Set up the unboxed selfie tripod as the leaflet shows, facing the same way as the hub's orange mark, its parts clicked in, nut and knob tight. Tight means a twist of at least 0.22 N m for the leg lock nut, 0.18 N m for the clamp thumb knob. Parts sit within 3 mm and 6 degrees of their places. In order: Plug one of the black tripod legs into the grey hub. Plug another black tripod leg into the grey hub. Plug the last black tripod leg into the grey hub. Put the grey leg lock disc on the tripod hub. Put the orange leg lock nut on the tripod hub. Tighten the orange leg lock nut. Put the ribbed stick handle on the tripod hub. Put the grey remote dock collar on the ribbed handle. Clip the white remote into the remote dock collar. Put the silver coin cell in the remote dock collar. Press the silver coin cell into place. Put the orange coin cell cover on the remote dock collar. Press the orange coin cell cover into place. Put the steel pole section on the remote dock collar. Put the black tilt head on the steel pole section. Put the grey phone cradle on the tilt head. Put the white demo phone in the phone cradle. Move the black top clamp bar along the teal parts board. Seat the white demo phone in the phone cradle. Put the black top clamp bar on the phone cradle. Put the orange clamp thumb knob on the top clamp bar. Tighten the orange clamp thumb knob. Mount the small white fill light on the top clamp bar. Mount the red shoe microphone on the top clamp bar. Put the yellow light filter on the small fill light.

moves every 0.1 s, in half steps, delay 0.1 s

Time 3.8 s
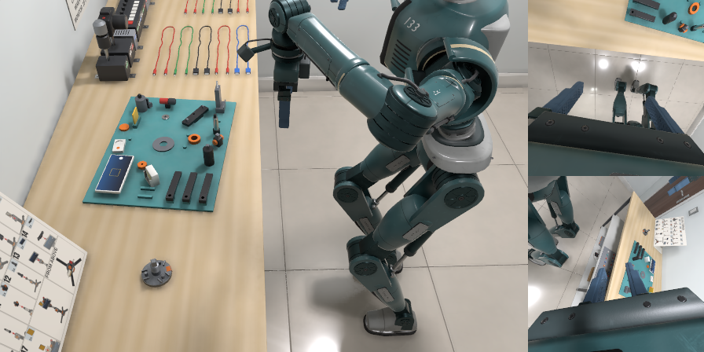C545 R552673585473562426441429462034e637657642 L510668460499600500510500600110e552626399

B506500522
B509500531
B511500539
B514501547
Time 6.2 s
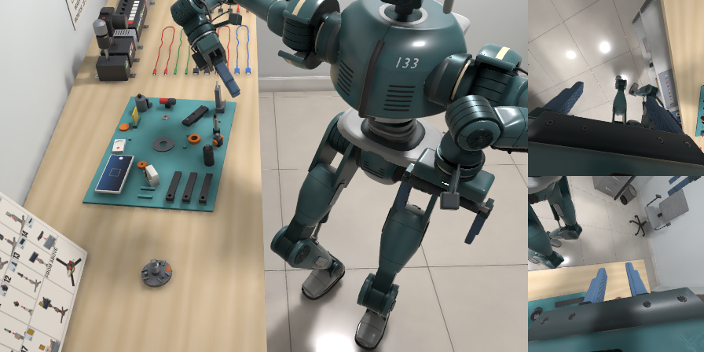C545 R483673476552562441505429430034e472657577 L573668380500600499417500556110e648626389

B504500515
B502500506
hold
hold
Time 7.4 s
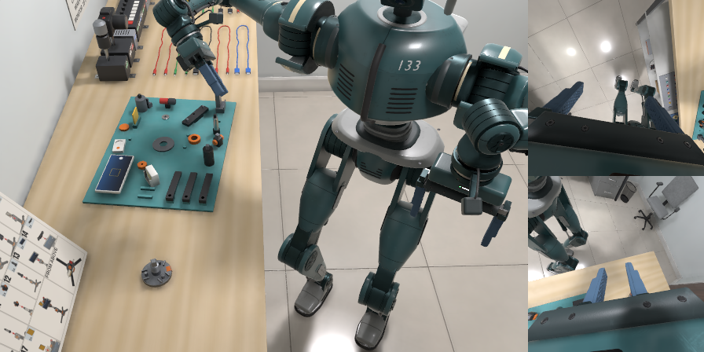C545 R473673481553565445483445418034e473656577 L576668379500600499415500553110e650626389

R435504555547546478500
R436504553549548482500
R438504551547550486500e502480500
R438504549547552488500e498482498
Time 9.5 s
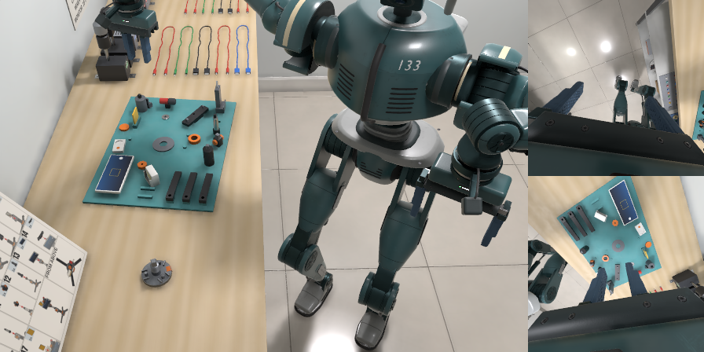C545 R420676521500600500406500534034e471637573 L576668379500600499415500553110e650626389

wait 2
R509516488500498500500
R519534477500496500500
R534560459500494500500
R547582444500492500500
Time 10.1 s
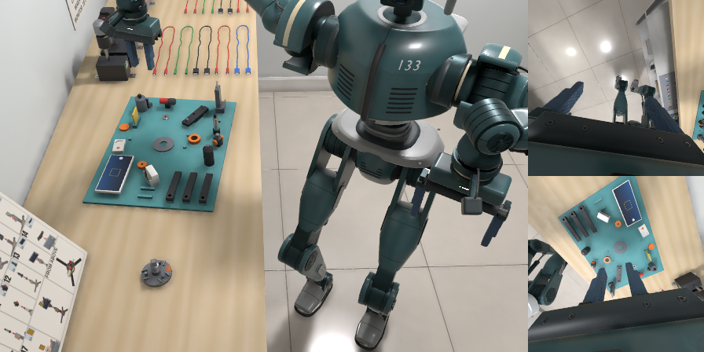C545 R423681517500600500405500532034e471637573 L576668379500600499415501553110e650626389

R557598435498490500500
R561604431498488500500
R561604431498488500500
R561604429500488500500
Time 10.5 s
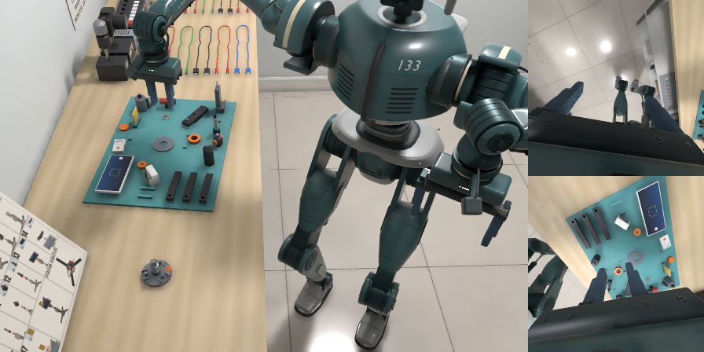C545 R435702504500600500403500525034e468638571 L576668379500600499415501553110e650626389

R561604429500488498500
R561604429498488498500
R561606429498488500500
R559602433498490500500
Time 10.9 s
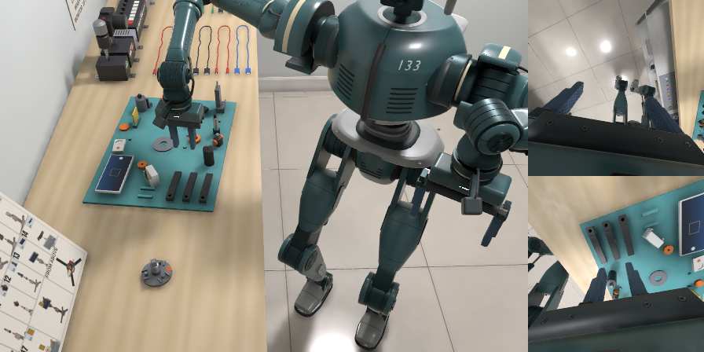C545 R448725488500600500401500516034e457646561 L576668379500600499415501553110e650626389

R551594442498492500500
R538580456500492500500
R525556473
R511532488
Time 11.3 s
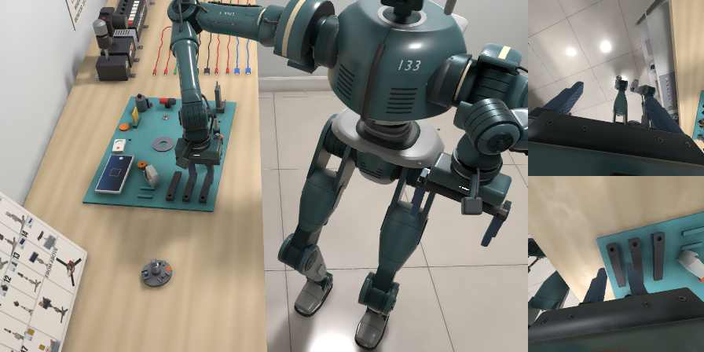C545 R458744477501600501400500510034e449661547 L576668379500600499415501553110e650626389

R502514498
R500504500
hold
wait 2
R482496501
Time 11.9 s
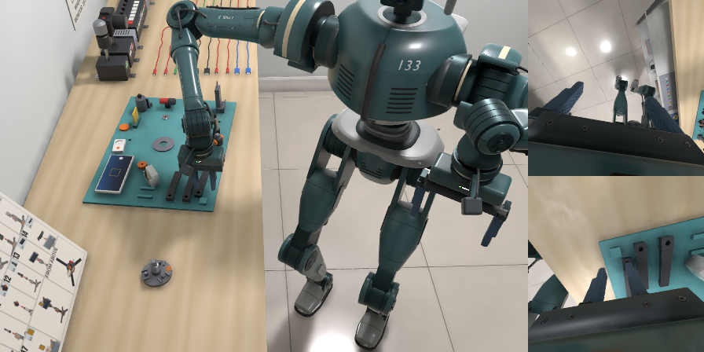C545 R458747476500600500400500510034e448664545 L576668379500600499415500553110e650626389

R462492504
R448494506
R446498508
R460504504
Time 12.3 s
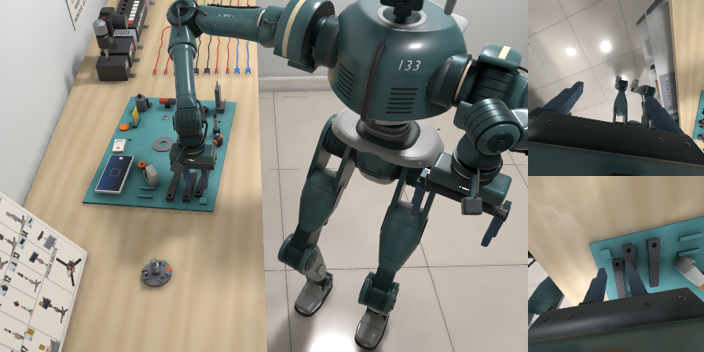C545 R452746477500600500400500510034e448662546 L576668379500600499415500553110e650626389

R480508503
R494508500
hold
R500502500
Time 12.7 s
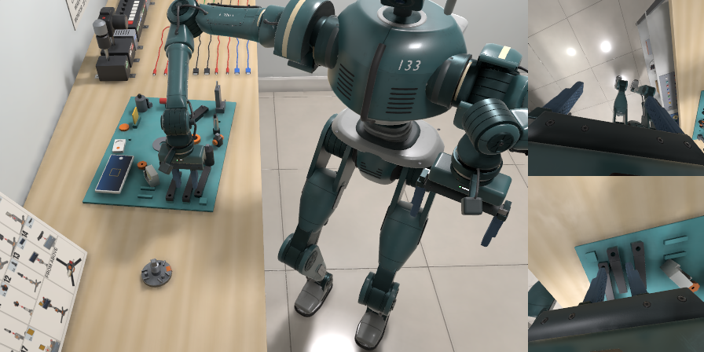C545 R446747478501600500400501510034e448662546 L576668379500600499415500553110e650626389

hold
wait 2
R500506500
R500512502
R502518502500502502500
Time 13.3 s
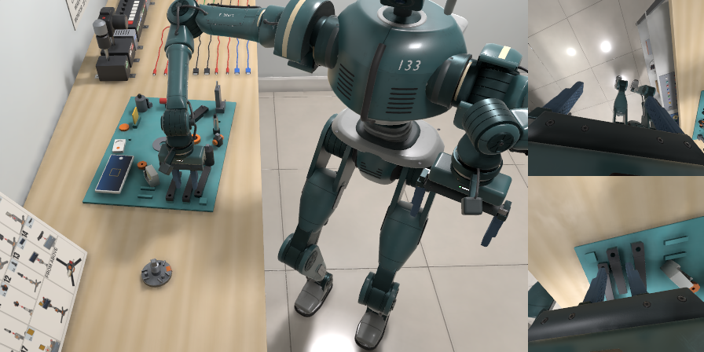C545 R446748478500600500400500510034e448662546 L576668379500600499415500553110e650626389

R500522500
R500518500
R500512500502500500500
R500506500
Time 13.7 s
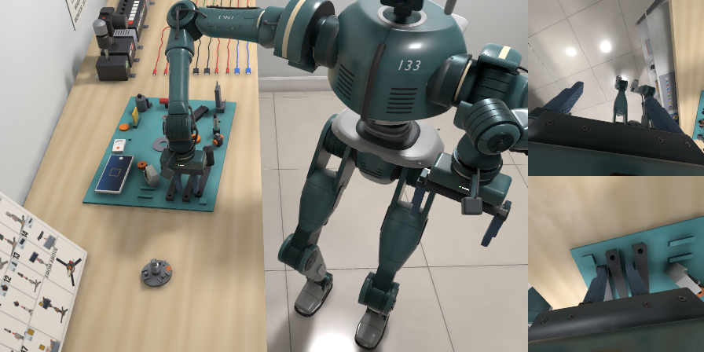C545 R446752478500600500401500511034e448664545 L576668379500600499415500553110e650626389

hold
hold
R500500500500500500466
hold
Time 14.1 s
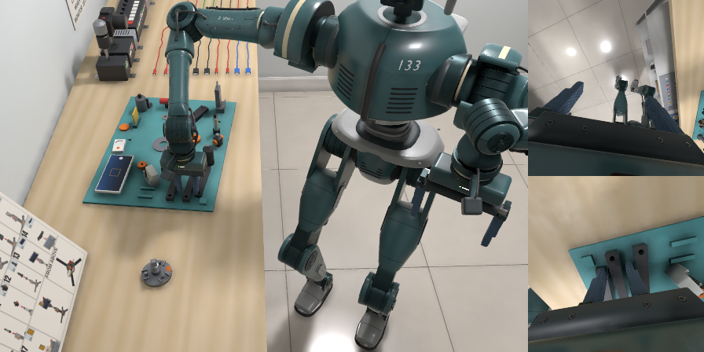C545 R446753478500600501401499510030e448664544 L576668379500600499415500553110e650626389

hold
hold
hold
hold
R500490500
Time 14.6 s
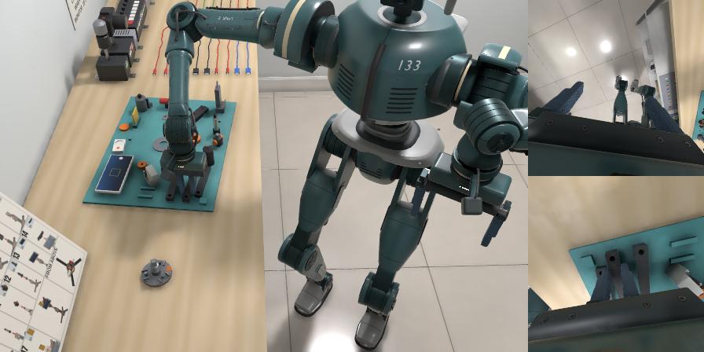C545 R446753478500600501401499510019e448664544 L576668379500600499415500553110e650626389

R500478498
R496460492500492500500
R493450480500482500500
R486446459500464500500
